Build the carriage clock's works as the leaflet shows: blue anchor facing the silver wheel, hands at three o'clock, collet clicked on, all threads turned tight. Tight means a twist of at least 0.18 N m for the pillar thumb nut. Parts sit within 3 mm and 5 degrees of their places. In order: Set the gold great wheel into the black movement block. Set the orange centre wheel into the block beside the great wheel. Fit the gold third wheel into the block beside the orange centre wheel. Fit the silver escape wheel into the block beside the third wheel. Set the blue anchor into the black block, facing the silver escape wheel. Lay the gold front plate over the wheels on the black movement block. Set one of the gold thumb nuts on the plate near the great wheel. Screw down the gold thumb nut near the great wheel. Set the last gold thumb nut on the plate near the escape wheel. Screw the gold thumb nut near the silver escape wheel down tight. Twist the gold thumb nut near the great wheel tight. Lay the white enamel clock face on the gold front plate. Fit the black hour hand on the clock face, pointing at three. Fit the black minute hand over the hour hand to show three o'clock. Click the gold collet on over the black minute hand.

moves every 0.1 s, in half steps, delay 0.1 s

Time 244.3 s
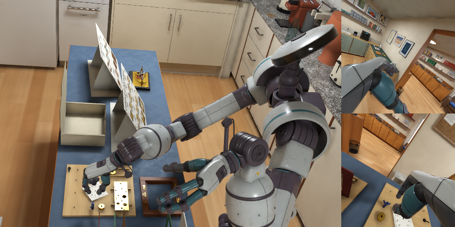C535 R469824554495600500400495493008t522538653i523578655m509554593e564799648 L525695448410543504509511599119t521514652i530370654m506370654e610783449

R500516488500492500500
R498532475500484500500
R500544474499484498500
R498544482498488501500
R500540493498494501500
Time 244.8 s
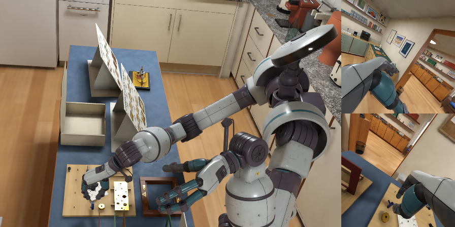C535 R469830550495600500401495485008t522538653i523578655m509554593e565800646 L525695448410543504509511599119t521514652i530370654m506370654e610783449

R502532499
R500516500
hold
hold
hold
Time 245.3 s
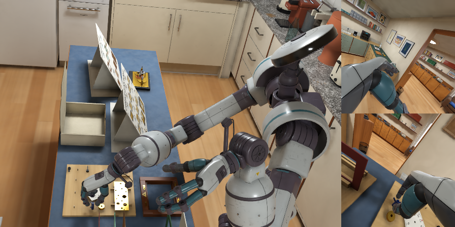C535 R469836549495600499402495482008t522538653i523578655m509554593e567802646 L525695448410543504509511599119t521514652i530370654m506370654e610783449

Rt500501500i500498500
Rt500504500i501495500
hold
Rt500504500i501495500
Rt499504500i500495500
Ri500495500
